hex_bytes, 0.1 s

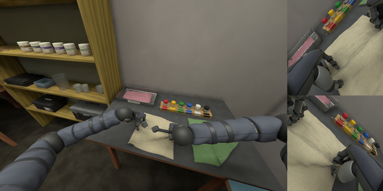R 156 520 309, 1 100 1, 26 -1 96, 5, tips 16 42 120, 20 55 124, 4 69 123, -13 64 122, -28 66 110. L -18 518 389, 0 100 0, -55 1 -83, 44, tips 15 -17 125, 21 -59 125, 4 -93 126, -13 -53 122, -28 -51 109. Base. Camera 534, 0 58 81, 100 0 0

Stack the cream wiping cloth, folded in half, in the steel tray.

800800800800800800FFF7FD8128027FF7EF8038007F18028007F38008007F080080080080080080080093E800800800800814802800800800800813801800800800800800800
